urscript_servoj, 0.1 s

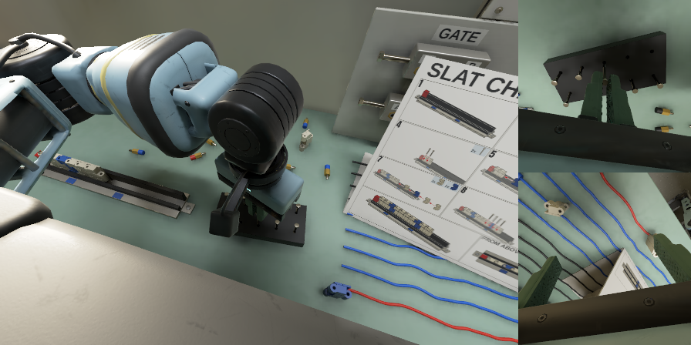R joints -7 79 59 107 88 -115 -51, 338 -574 156, 1 1 -100, -86 51 0, 110. L joints 114 27 -82 128 90 -98 81, 351 74 87, 1 0 -100, 34 94 1, 7. Torso joints 392. Base. Head 17 54. Camera 189 22 436, 56 17 -81, 30 -95 0
servoj([-0.1183, 1.3755, 1.0370, 1.8608, 1.5378, -2.0094, -0.8967]) # right
rq_move(0) # right
servoj([1.9835, 0.4747, -1.4231, 2.2360, 1.5770, -1.7069, 1.4057]) # left
rq_move(239) # left
set_torso([0.392])
set_base([0.000, 0.000, 0.0000])
set_head([0.3016, 0.9494])

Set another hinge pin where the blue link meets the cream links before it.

servoj([-0.1169, 1.3766, 1.0389, 1.8605, 1.5391, -2.0112, -0.8961]) # right
servoj([2.0530, 0.4672, -1.3769, 2.2231, 1.6739, -1.7325, 1.4125]) # left
rq_move(254) # left
set_base([0.000, 0.000, -0.0001])
set_head([0.3011, 0.9468])
